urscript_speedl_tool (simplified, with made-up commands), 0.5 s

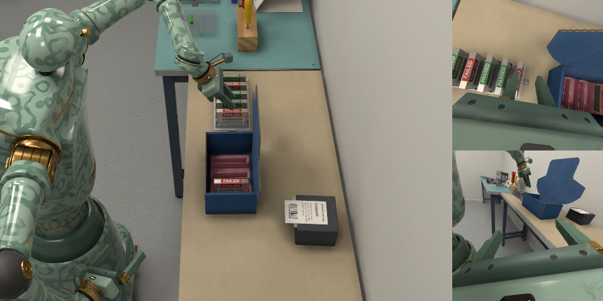R -259 1284 775, 49 7 87, 80 -42 -42, 110. L 17 1238 1289, 58 81 1, 1 0 -100, 34. Base. Camera 1375, 0 75 66, 100 0 0

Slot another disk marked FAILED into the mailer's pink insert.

right: speedl(in_tool([0.000, 0.000, 0.000, 0.00, 0.00, 0.00]), a=5)
right: rq_move(0)
left: speedl(in_tool([0.001, -0.233, 0.006, -0.01, -0.01, 0.00]), a=5)
left: rq_move(177)
set_base([0.000, 0.000, 0.000])
